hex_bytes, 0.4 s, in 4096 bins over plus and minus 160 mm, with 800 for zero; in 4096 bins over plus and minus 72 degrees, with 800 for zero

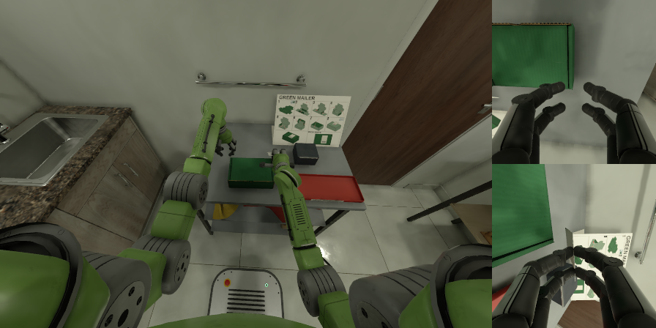R 151 607 521, 3 49 87, 2 -87 49, 0, tips 18 -6 146, 18 5 146, -18 6 146, -18 -5 146. L -99 600 544, 7 99 10, -100 7 4, 26, tips 19 21 147, 18 -21 147, -18 -21 146, -18 21 147. Base. Camera 1571, 0 79 61, 100 0 0

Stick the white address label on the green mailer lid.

C0C66B6A28428077FBFFF80080080080080080080080080080080080079966C8387ED818800CB4800800800800800800800800800800800800800800800
